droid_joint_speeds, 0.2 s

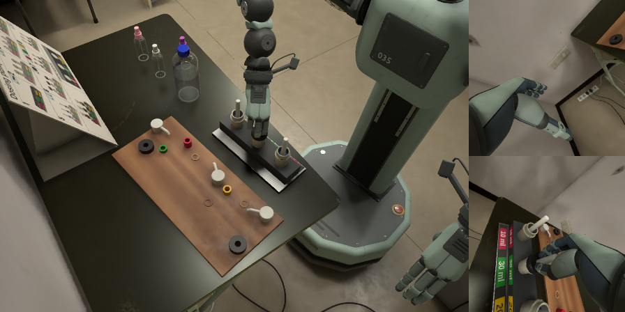R joints 135 56 40 136 33 9 -63, 402 -155 108, 1 0 -100, 71 71 1, 9, tips 13 29 104, 19 50 105, 5 51 105, -8 34 56. L joints 151 55 43 119 60 1 -32, 485 282 216, 0 0 -100, -100 0 0, 81, tips 13 10 103, 18 -89 104, 3 -89 105, -11 -90 102. Torso joints 631. Base. Camera 845 209 827, -39 -40 -83, -73 69 1

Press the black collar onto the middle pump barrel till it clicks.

[-0.09, -0.01, -0.04, -0.03, -0.05, 0.04, -0.07, 0.79, 0.000, -0.007, 0.001, 0.000, 0.000, 0.000, 0.000, 0.000, 0.000, 0.000, 0.000, 0.000, -0.02, -0.02, 0.00, -0.03, -0.01, -0.01, -0.01, 0.00, 0.000, 0.000, 0.000, 0.000, 0.000, 0.000, 0.000, 0.000, 0.000, 0.000, 0.000, 0.000, -0.001, 0.000, 0.000, 0.00]
